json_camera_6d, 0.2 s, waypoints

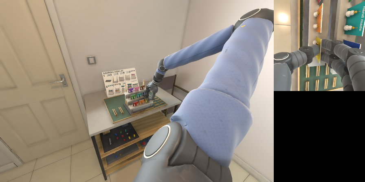R 101 68 974, -28 74 61, -44 -66 61, 0, tips 0 -11 175, 15 10 178, -15 10 178. Base. Head -62 28. Camera 654, 0 -88 -48
{"arm": {"position": [0.101, 0.068, 0.974], "rotation": [-0.853, 0.094, -0.514, -0.439, -0.662, 0.607], "gripper": 0.000, "thumb": [0.000, -0.011, 0.175], "index": [0.015, 0.010, 0.178], "middle": [-0.015, 0.010, 0.178]}, "base": [0.000, 0.000, 0.000], "head": [-1.083, 0.495]}

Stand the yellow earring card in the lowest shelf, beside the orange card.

{"arm": {"position": [0.101, 0.068, 0.974], "rotation": [-0.852, 0.095, -0.514, -0.440, -0.663, 0.606], "gripper": 0.003, "thumb": [0.000, -0.013, 0.175], "index": [0.015, 0.012, 0.178], "middle": [-0.015, 0.011, 0.177]}, "base": [0.000, 0.000, 0.000], "head": [-1.082, 0.495]}
